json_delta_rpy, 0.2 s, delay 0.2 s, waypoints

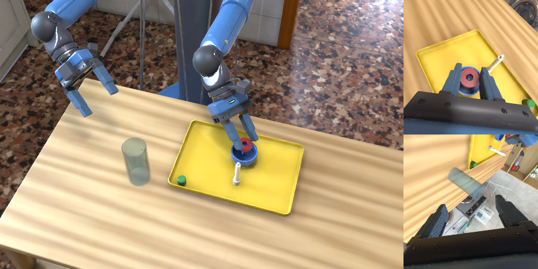R 547 -7 174, 41 76 -50, -36 64 68, 94. L 478 359 91, 44 62 -65, 82 -58 0, 37. Camera 1197 513 1097, -56 -21 -80, -35 94 0

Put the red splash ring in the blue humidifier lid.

{"right": {"position": {"x": 0.3, "y": -0.2, "z": -0.3}, "rotation": {"roll": 0.0, "pitch": 0.1, "yaw": -0.1}}, "left": {"position": {"x": 1.8, "y": 0.7, "z": -12.0}, "grip": 0.33}}
